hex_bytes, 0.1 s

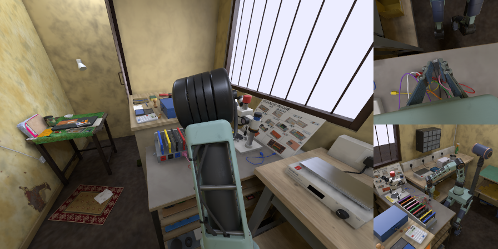R 150 515 440, 10 97 -22, -90 0 -43, 21. Base. Camera 1391, 0 48 88, 100 0 0

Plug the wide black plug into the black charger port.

8237FE860800800800D97800800800
